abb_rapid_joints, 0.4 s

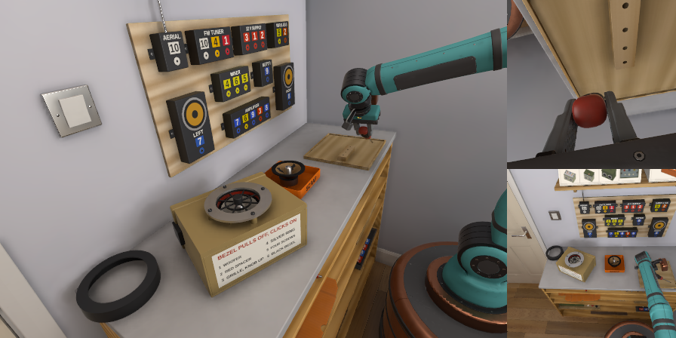R joints 9 -16 122 -33 78 98, 450 -186 927, -11 -53 -84, 99 -16 -3, 31. Camera 377 824 1301, 43 -78 -46, -90 -43 -10
MoveAbsJ [9.4,-16.0,122.1,-33.5,78.0,97.7], vmax, fine, tool0;
g_MoveTo 31.4;

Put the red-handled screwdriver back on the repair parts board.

MoveAbsJ [6.2,-13.5,127.0,-32.6,74.9,103.0], vmax, fine, tool0;
g_MoveTo 28.4;
